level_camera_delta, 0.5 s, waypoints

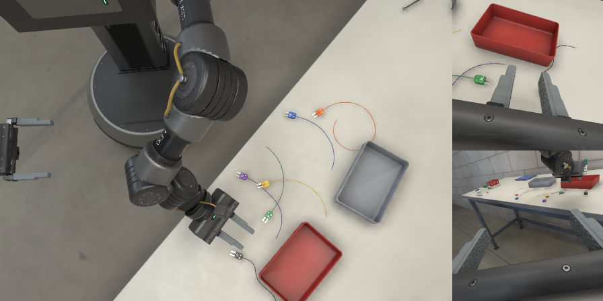R -414 850 179, 100 7 4, 4 0 -100, 110. L 33 916 -17, 70 52 -49, -59 3 -81, 32. Camera 1855, -1 98 20, 100 1 0

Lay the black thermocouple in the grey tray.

R500500500 L483537464498481503501
